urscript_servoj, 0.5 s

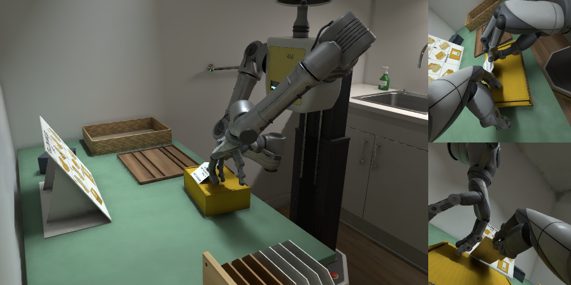R joints 33 -1 -82 89 -66 -99 87, 507 140 954, 86 -9 -50, 49 -5 87, 0, tips 18 44 132, 25 53 135, 5 55 135, -11 46 129. L joints 96 68 -128 104 -55 25 132, 521 244 912, -8 22 -97, -31 92 23, 80, tips 11 -5 134, 25 -96 135, 7 -106 136, -11 -98 131. Torso joints 752. Base. Camera 1070 1127 1396, -46 -83 -33, -88 48 0
servoj([0.5800, -0.0162, -1.4374, 1.5528, -1.1542, -1.7201, 1.5259]) # right
rq_move(255) # right
set_thumb([0.018, 0.044, 0.132]) # right
set_index([0.025, 0.053, 0.135]) # right
set_middle([0.005, 0.055, 0.135]) # right
set_ring([-0.011, 0.046, 0.129]) # right
servoj([1.6716, 1.1876, -2.2271, 1.8209, -0.9621, 0.4369, 2.2975]) # left
rq_move(59) # left
set_thumb([0.011, -0.005, 0.134]) # left
set_index([0.025, -0.096, 0.135]) # left
set_middle([0.007, -0.106, 0.136]) # left
set_ring([-0.011, -0.098, 0.131]) # left
set_torso([0.752])
set_base([0.000, 0.000, 0.0000])

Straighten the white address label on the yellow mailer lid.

servoj([0.5101, -0.0291, -1.5153, 1.4709, -1.2018, -1.7464, 1.6201]) # right
set_thumb([0.012, 0.076, 0.116]) # right
set_index([0.019, 0.031, 0.123]) # right
set_middle([0.005, 0.041, 0.127]) # right
servoj([1.7416, 1.1611, -2.2083, 1.8013, -0.9266, 0.5036, 2.3333]) # left
rq_move(69) # left
set_thumb([0.012, -0.005, 0.134]) # left
set_middle([0.007, -0.097, 0.135]) # left
set_base([0.000, 0.000, 0.0002])
